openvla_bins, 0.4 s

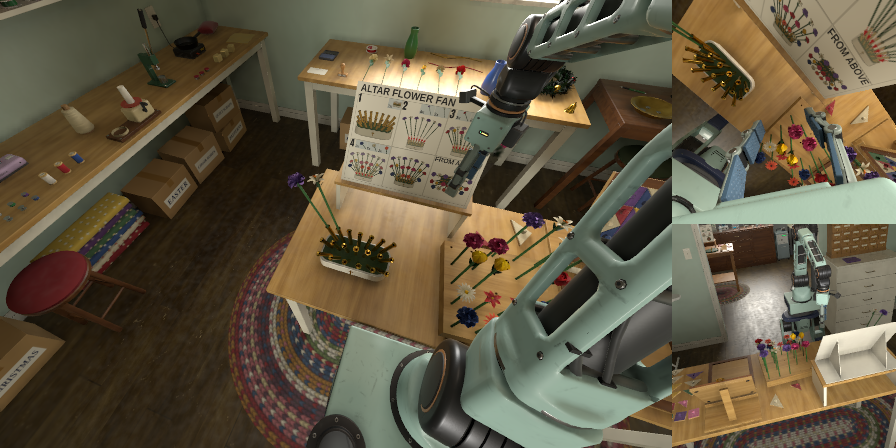R 304 -106 596, 0 57 82, 72 -57 39, 72. Base. Camera 788, 0 -57 -82

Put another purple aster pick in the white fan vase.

203 141 127 133 119 134 133 128 128 128
